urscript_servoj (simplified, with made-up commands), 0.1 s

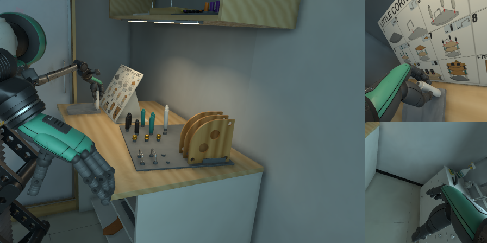R joints -4 54 42 103 64 -87 -12, 401 -548 1035, 0 0 -100, 100 0 0, 96, tips 15 -12 123, 21 106 124, 4 106 125, -13 107 122, -28 104 102. L joints -22 35 61 93 33 -68 12, 229 739 893, 3 3 -100, -54 -84 -4, 15, tips 16 -32 124, 24 -61 125, 6 -62 125, -10 -43 56, -22 -42 51. Torso joints 300. Base. Camera 520 -1007 1303, 12 95 -29, 99 -10 8
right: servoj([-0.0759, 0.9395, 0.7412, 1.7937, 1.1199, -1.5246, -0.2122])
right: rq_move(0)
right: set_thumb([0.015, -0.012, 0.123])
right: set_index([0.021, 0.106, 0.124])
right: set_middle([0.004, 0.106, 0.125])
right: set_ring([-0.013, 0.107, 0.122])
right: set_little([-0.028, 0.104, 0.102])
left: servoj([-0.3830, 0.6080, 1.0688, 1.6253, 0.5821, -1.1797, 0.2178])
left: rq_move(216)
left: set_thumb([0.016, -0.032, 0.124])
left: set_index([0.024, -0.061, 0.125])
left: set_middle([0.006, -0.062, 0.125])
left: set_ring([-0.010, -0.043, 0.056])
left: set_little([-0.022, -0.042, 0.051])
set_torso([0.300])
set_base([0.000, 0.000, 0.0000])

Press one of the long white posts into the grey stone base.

left: servoj([-0.3818, 0.6052, 1.0659, 1.6223, 0.5795, -1.1740, 0.2172])
left: rq_move(254)
left: set_thumb([0.016, -0.043, 0.121])
left: set_index([0.023, -0.057, 0.124])
left: set_middle([0.006, -0.055, 0.122])
left: set_little([-0.021, -0.041, 0.051])
